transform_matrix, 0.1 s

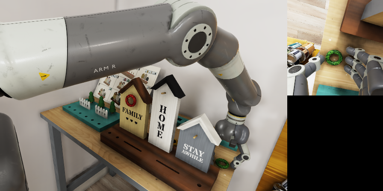R 777 -94 23, 0 0 -100, -44 90 0, 58, tips 0 -42 176, 30 38 178, 0 39 178, -30 39 178. Base. Camera 165 -315 492, 60 71 -38, 78 -62 8
matrix: -0.898 -0.440 0.004 0.777 -0.440 0.898 0.004 -0.094 -0.005 0.002 -1.000 0.023; gripper: 0.058; thumb: 0.000 -0.042 0.176; index: 0.030 0.038 0.178; middle: 0.000 0.039 0.178; ring: -0.030 0.039 0.178
base: 0.000 0.000 0.000

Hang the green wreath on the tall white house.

matrix: -0.897 -0.441 0.001 0.777 -0.441 0.897 0.005 -0.094 -0.003 0.004 -1.000 0.017; gripper: 0.048; thumb: 0.000 -0.036 0.176; index: 0.030 0.035 0.178; middle: 0.000 0.036 0.178; ring: -0.030 0.035 0.178
